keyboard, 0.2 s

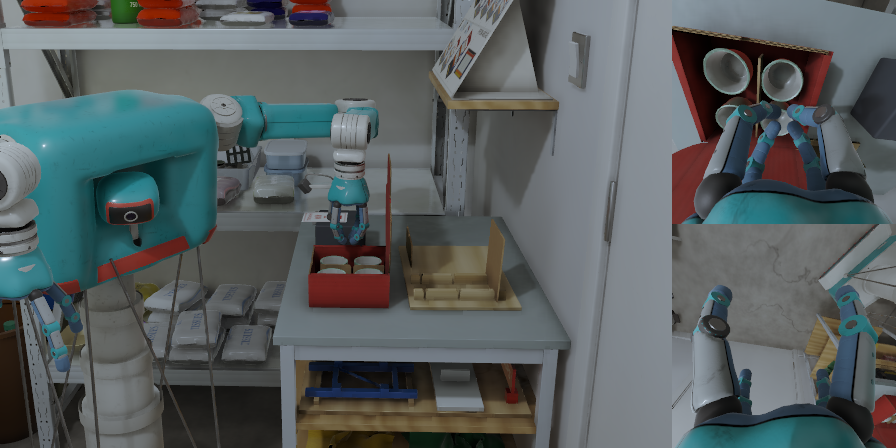R -379 435 850, 0 100 0, 58 0 81, 126, tips 0 -73 123, 72 0 123, 0 72 123, -72 0 123. L 23 508 1464, -3 100 2, -78 -3 63, 14, tips 0 14 123, 13 0 122, 0 -14 123, -14 0 123. Base. Camera 608, 0 31 95, 100 0 0

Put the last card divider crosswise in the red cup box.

L> a4 r11 w43 i4 q14 j2 z3 thumb 0 1 0 index 1 0 1 middle 0 -1 0 ring -1 0 0
